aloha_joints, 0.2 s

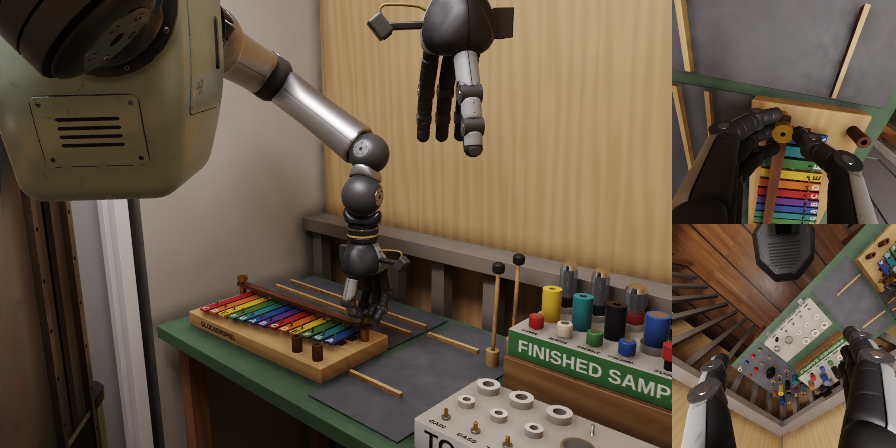R joints 132 18 -105 117 -71 35 100, 410 -33 466, 0 0 -100, 0 100 0, 126, tips 0 -75 145, 23 74 147, 0 74 147, -23 74 147. L joints 56 76 -93 115 -59 -22 171, 338 389 85, 0 0 -100, -68 -74 0, 18, tips 0 17 144, 23 -11 144, 0 -18 147, -23 -11 144. Torso joints 912. Base. Camera 251 -706 531, 3 97 -24, 100 -4 -3
[0.970, 1.327, -1.618, 2.011, -1.034, -0.386, 2.979, 0.14, 0.000, 0.017, 0.144, 0.023, -0.011, 0.144, 0.000, -0.018, 0.147, -0.023, -0.011, 0.144, 2.301, 0.319, -1.824, 2.040, -1.231, 0.609, 1.738, 1.00, 0.000, -0.075, 0.145, 0.023, 0.074, 0.147, 0.000, 0.074, 0.147, -0.023, 0.074, 0.147, 0.912, 0.000, 0.000, 0.000]

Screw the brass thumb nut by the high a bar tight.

[0.971, 1.328, -1.621, 2.011, -1.029, -0.393, 2.611, 0.02, 0.000, -0.002, 0.135, 0.023, -0.005, 0.142, 0.000, -0.002, 0.141, -0.023, -0.005, 0.142, 2.301, 0.317, -1.825, 2.038, -1.232, 0.609, 1.737, 1.00, 0.000, -0.075, 0.145, 0.023, 0.074, 0.147, 0.000, 0.074, 0.147, -0.023, 0.074, 0.147, 0.912, 0.000, 0.000, 0.000]
